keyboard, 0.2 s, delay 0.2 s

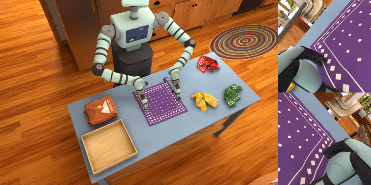R 72 1227 725, 1 100 -3, 40 -3 -91, 70, tips 13 -2 105, 18 80 105, 3 81 105. L 329 1246 831, 1 100 -2, -42 2 91, 70, tips 13 2 104, 18 -80 106, 3 -81 105. Base. Camera 2098, 2 82 57, 100 -3 0

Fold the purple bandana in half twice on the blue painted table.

R> f6 L> x1
